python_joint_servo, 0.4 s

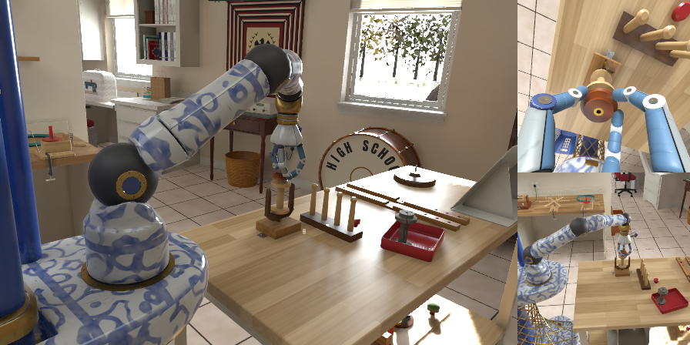R joints 17 55 54 70 -43 75 137, 626 104 181, 1 0 -100, -22 -98 -1, 41, tips 0 -34 146, 21 10 144, -5 28 141. Torso joints 552. Base. Camera -256 -593 518, 71 64 -29, 68 -73 4
arm.servo_j([0.301, 0.952, 0.943, 1.222, -0.755, 1.304, 2.398])
arm.gripper.move(0.041)
arm.move_thumb(0.000, -0.034, 0.146)
arm.move_index(0.021, 0.010, 0.144)
arm.move_middle(-0.005, 0.028, 0.141)
torso.move(0.552)
base.move(0.000, 0.000, 0.000)

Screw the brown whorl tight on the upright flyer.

arm.servo_j([0.246, 0.888, 0.821, 1.243, -0.645, 1.264, 2.933])
arm.gripper.move(0.016)
arm.move_thumb(0.000, -0.005, 0.134)
arm.move_index(-0.002, -0.002, 0.130)
arm.move_middle(0.002, -0.001, 0.131)
base.move(0.000, 0.000, -0.001)
